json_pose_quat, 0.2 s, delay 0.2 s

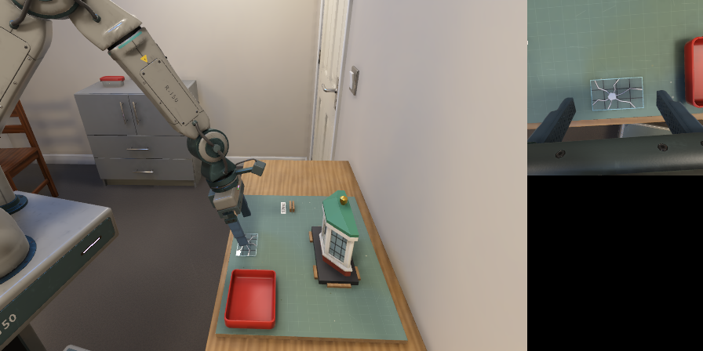R 479 286 73, 29 7 -95, 25 -97 0, 96. Camera 687 -264 554, -24 83 -51, 96 27 -1
{"arm": {"position": [0.479, 0.286, 0.073], "rotation": [0.018, -0.981, -0.123, -0.151], "gripper": 0.096}}

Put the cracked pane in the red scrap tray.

{"arm": {"position": [0.475, 0.285, 0.068], "rotation": [0.014, -0.982, -0.119, -0.147]}}
